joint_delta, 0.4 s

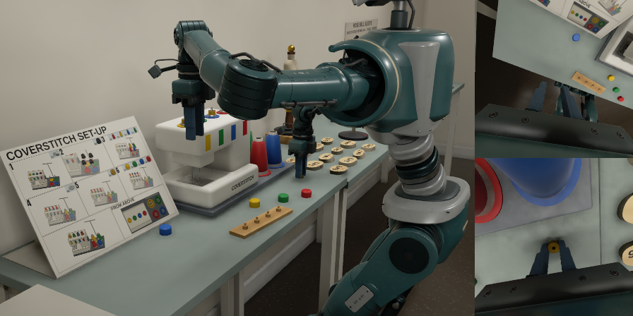R joints 72 59 -104 109 -110 65 -125, 390 -275 16, 1 0 -100, 0 -100 0, 21. L joints 115 80 -98 119 -78 102 -131, 356 356 299, 0 -1 -100, 16 -99 1, 30. Torso joints 378. Base. Camera -335 1295 599, 50 -81 -30, -85 -53 0

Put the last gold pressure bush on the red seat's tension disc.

R520508512518518527499494 B500500500
